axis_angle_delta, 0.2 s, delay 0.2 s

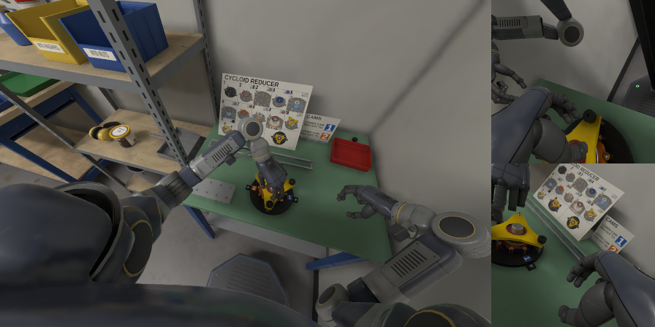R 389 -241 127, 4 26 -97, 86 48 16, 36, tips 15 21 124, 23 73 125, 6 72 125, -10 40 66, -22 39 59. L 382 13 110, -3 -5 -100, 55 83 -6, 36, tips 15 -21 124, 24 -72 125, 6 -73 125, -10 -41 66, -22 -38 59. Base. Head 16 54. Camera 104 20 643, 56 16 -81, 28 -96 0

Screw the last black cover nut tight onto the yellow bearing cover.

right position: 0.0 0.0 0.0; gripper: 3.6; thumb: -0.1 0.0 0.0; middle: 0.0 0.0 0.0; ring: 0.0 0.0 -0.1; little: 0.0 0.0 0.0
left position: 5.4 2.4 1.3; rotation: -0.13 0.18 0.97 26.1; gripper: 3.6; thumb: 0.1 0.0 0.0; index: 0.0 0.0 0.0; middle: 0.0 0.0 0.0; ring: 0.0 0.0 0.0; little: 0.0 0.0 0.0
base: 0.0 0.0 0.0
